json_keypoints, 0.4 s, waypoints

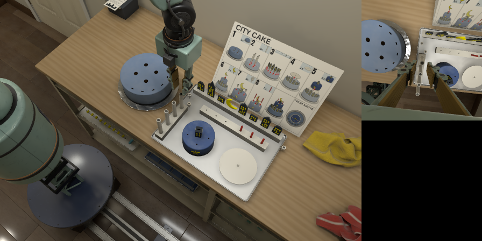R 496 -452 187, -1 0 -100, -1 -100 0, 34. Base. Camera 18 -824 1044, 37 30 -88, 58 -81 -3
{"arm": {"points": [497.1, -451.1, 307.0, 496.0, -424.6, 186.9, 495.3, -478.6, 187.1]}, "base": [0.0, 0.0, 0.000]}

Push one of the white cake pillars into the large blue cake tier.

{"arm": {"points": [495.9, -453.1, 250.3, 496.3, -426.2, 130.3, 495.6, -480.2, 130.4]}, "base": [0.0, 0.1, 0.000]}
